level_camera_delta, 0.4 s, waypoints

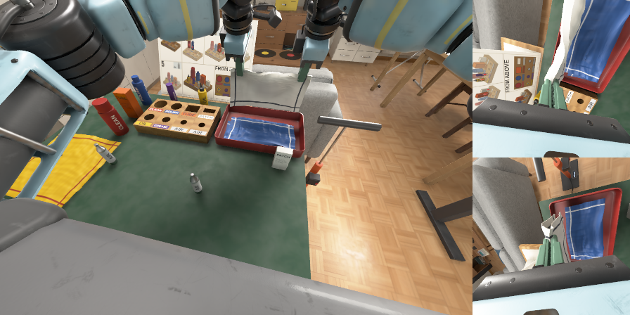R 192 218 472, 8 95 31, -20 32 -93, 2. L 13 220 514, 7 95 31, -22 32 -92, 2. Base. Head 12 52. Camera 415, 0 79 61, 100 0 0

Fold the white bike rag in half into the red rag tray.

R503529511502500500501 L503528510503500499498 B500500500
